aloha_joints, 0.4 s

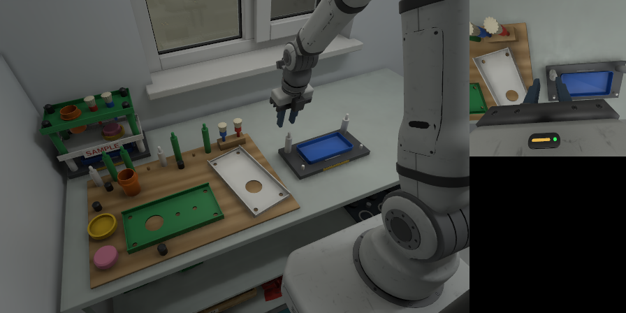R joints 2 21 121 2 30 -5, 530 -15 148, 15 1 -99, 2 -100 -1, 32. Torso joints 503. Base. Camera -70 375 674, 68 -25 -69, -38 -92 -5
[0.039, 0.360, 2.109, 0.030, 0.519, -0.083, 0.29, 0.503, 0.000, 0.000, 0.000]

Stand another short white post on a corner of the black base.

[-0.135, 0.383, 1.948, 0.022, 0.697, -0.080, 0.34, 0.503, 0.000, 0.000, 0.000]
